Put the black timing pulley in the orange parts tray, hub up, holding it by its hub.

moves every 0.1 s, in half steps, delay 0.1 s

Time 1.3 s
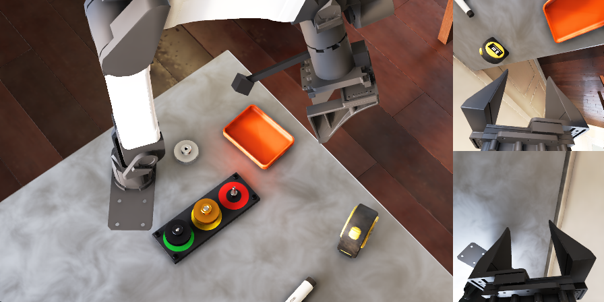C562 R509742242541591509579469447075 L538743390535589470500532595075

hold
L490498491495498503500
L472496478489494510500
L448494460481488518500
L419492436472482528493
L396488415466476537500
L382484404462474542495
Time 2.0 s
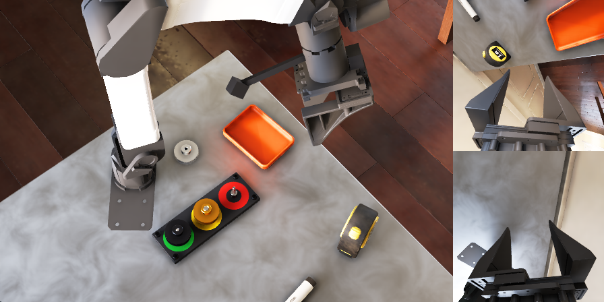C562 R509742242541591509579469447075 L532743386530589466493538592068

L381482401463472546500
L382486406466470551493
L384490412472468555500
L387494415477468558494
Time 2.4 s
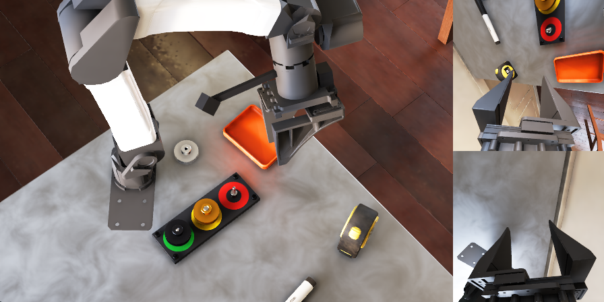C562 R509742242541591509579469447075 L517742375517588457475546585056

L390498420483468560500
L396502424489466559494
L400506431495466561500
L402510438501466560495
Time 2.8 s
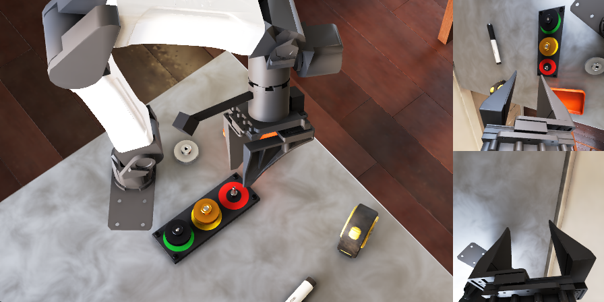C562 R509742242541591509579469447075 L503743365500588452455543579044

L407516445509464560500
L411524454516464558497
L419536461525464556500
L430546466530464553500
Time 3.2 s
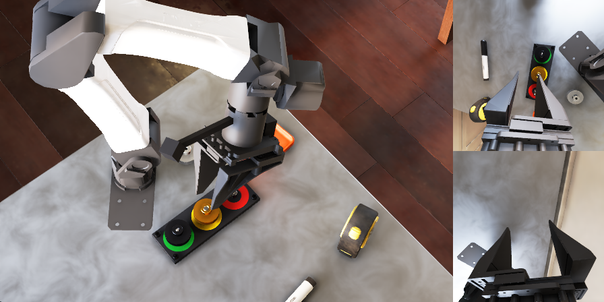C562 R509742242541591509579469447075 L491746357484587454438527573036

L445550472531466547500
L464550480531468539500
L483544487527472525500
hold
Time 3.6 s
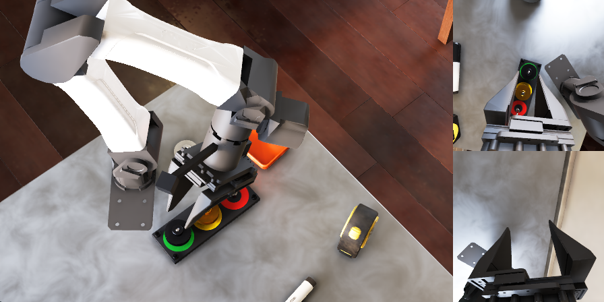C562 R509742242541591509579469447075 L483752353470587462426503567036

hold
hold
L502514500506494501497
L497522497502496500500
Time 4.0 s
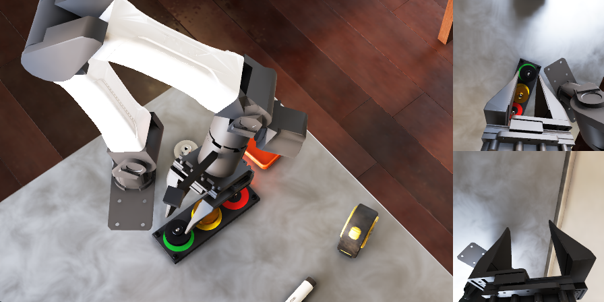C562 R509742242541591509579469447075 L484753352470588463423501564035

L489532493498494500496
L489542493496494499500
L492546492496494501500
L501540490
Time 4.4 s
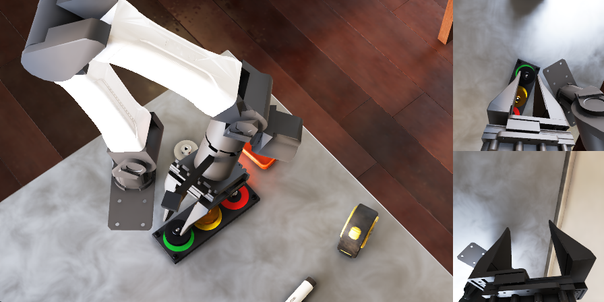C562 R509742242541591509579469447075 L481757352469588463422499563031

L509532490495496497500
L509522490
hold
hold
